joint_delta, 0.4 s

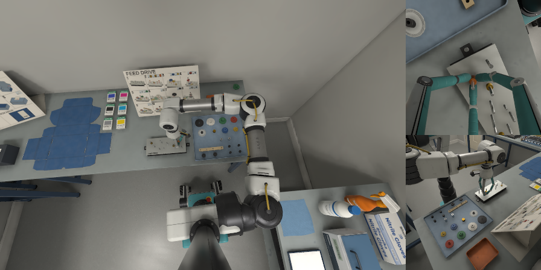R joints 98 12 -99 95 -88 82 142, 445 99 849, 0 0 -100, -51 86 0, 10, tips 0 -12 200, 9 6 199, -11 6 199. Torso joints 289. Base. Camera 109 -11 1788, 36 -4 -93, -12 -99 0

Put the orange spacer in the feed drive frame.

R496500498499496497500490t500506498i491495497m510495496 B500500500
